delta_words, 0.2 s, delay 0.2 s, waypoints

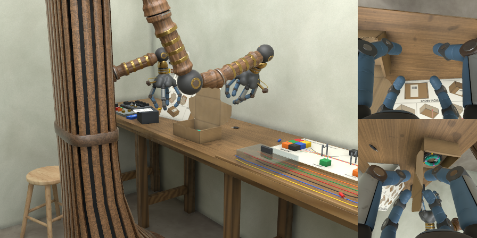R 278 364 1983, -42 81 42, -91 -39 -16, 44, tips 0 -32 179, 32 0 179, 0 32 179, -32 0 179. L -77 445 2212, 6 100 4, -99 5 9, 87, tips 0 54 178, 54 0 179, 0 -53 179, -53 0 178. Base. Camera 594, 0 23 97, 100 1 0

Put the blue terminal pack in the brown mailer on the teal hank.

R right 0 tipaway 0 open 1t500500500i500500500m500500500r500500500 L left 66 away 85 tipnear 1 ccw 2 tipleft 1 open 1t500499500i499500500m500500500r500500500 B500501500
